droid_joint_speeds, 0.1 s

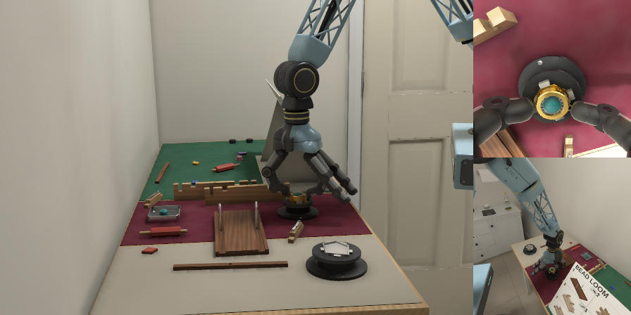R joints -8 27 20 126 -18 30 -136, 521 217 48, 0 0 -100, -100 6 0, 40, tips 0 -33 158, 30 125 157, 0 31 160, -30 121 161. Torso joints 488. Base. Camera 225 1454 468, 33 -91 -25, -94 -33 -4

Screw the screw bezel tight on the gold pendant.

[0.06, 0.01, 0.08, -0.01, -0.09, 0.03, -0.67, 0.74, 0.000, 0.000, 0.000, 0.000, 0.000, 0.000, 0.000, 0.000, 0.000, 0.000, 0.000, 0.000, -0.002, 0.000, 0.000, 0.00]
